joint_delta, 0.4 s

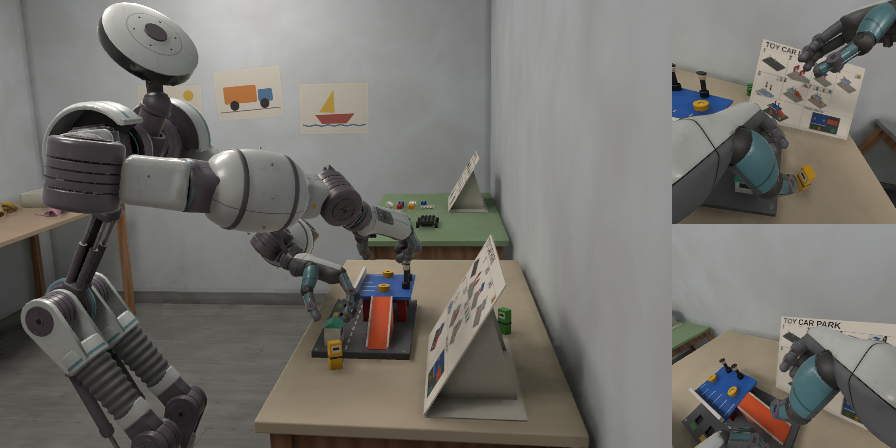R joints 122 67 -105 109 113 -28 25, 708 -185 253, -17 65 -74, 97 26 0, 50, tips 21 23 153, 30 93 154, 6 93 154. L joints 69 27 -76 125 0 -77 121, 584 -163 105, 22 -67 -71, -95 -32 0, 48, tips 21 -24 153, 30 -92 155, 6 -92 155. Torso joints 439. Base. Camera 849 -1588 601, -17 97 -20, 99 16 -4

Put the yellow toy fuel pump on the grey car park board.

R500499499500499501501500t500500500i500500500m500499501 L450435490453372478585501t500500500i500500500m500500500 B500500500
